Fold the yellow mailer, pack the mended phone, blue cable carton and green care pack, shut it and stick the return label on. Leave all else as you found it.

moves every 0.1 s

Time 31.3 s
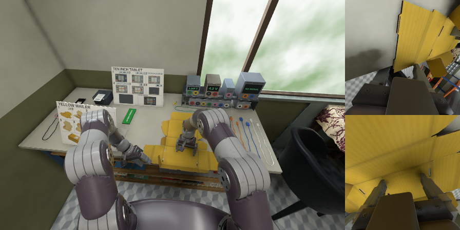C546 R518700359497599490596500473094e530589322 L460706341560578480577438490061e432596329

L510497498502500510500
L502495499503500520500
L499493500503500524500
L499493500503500525500
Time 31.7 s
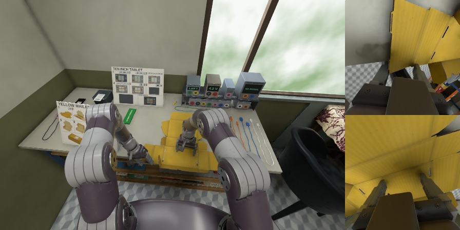C546 R518700359497599490596500474094e530589322 L460704341540590483590457488062e442587327

L499493500503500526500
L500493500503500526500
L501493500503500525500
L503493500503500523500
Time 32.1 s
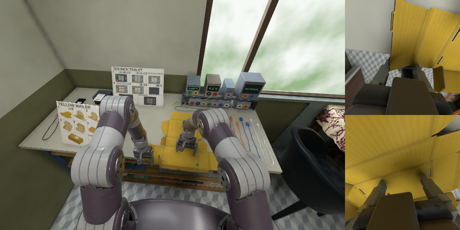C546 R518700359497599490596500474094e530589322 L459701340500599487599498487062e456578326

L508491500503500514500
L512490500502501506500
L514492499
L515495498
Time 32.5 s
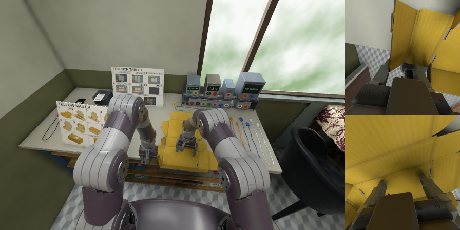C546 R518700359497599490597500474094e530589322 L464698340491599489599508487062e464575323

L510497498
L504499499499500499497
L501500500500500499496
L501500500500500500510
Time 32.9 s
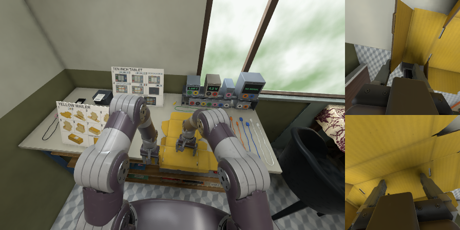C546 R518700359497599490597500474094e530589322 L465697340492599489599507487058e466574323

L501499499500500501503
hold
hold
hold
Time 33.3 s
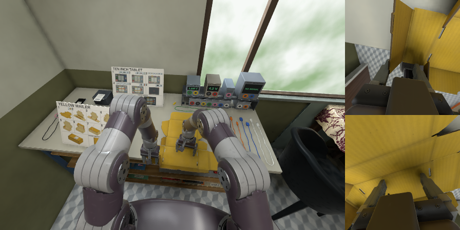C546 R518700359497599490597500474094e530589322 L466697340491599489599508487061e466574322

L500500500500500500490
L500500500500500500490
L501500500500500500460
L501500500500500500460
